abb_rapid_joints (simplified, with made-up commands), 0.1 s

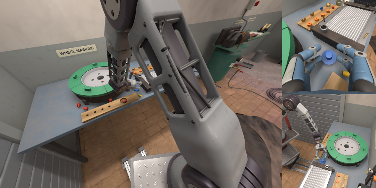R joints -32 41 117 -98 46 -118, 877 157 72, 69 -41 -60, -51 -86 0, 40, tips 18 -28 147, 18 28 146, -18 28 146, -18 -28 147. Torso joints 379. Base. Camera 303 181 551, 69 -8 -72, -11 -99 0
MoveAbsJ [-32.3,40.7,116.9,-98.2,46.3,-118.4], v10, fine, tool0;
g_MoveTo 39.7;
Set_thumb [18.4,-27.6,146.7];
Set_index [18.4,28.1,146.4];
Set_middle [-18.4,27.9,146.3];
Set_ring [-18.4,-28.0,146.8];
Set_torso [379.1];
Set_base [0.0,0.0,0.0];

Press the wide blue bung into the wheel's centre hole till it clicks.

MoveAbsJ [-31.6,41.8,116.3,-99.3,46.1,-117.5], v50, fine, tool0;
g_MoveTo 40.1;
Set_thumb [18.4,-27.7,146.9];
Set_index [18.4,28.7,146.7];
Set_middle [-18.4,28.1,146.0];
Set_ring [-18.4,-27.6,147.1];
Set_base [0.2,0.0,0.0];
